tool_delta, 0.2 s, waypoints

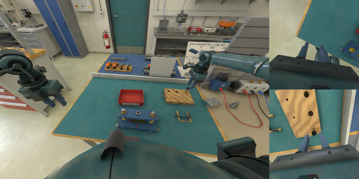R 389 425 463, -1 100 1, 9 0 100, 34. L -351 337 244, 0 100 1, 98 0 18, 38. Base. Head -10 45. Camera 519, 0 71 71, 100 0 0

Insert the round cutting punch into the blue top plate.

R501499499499499499500 L499500500500500500500 B500500500
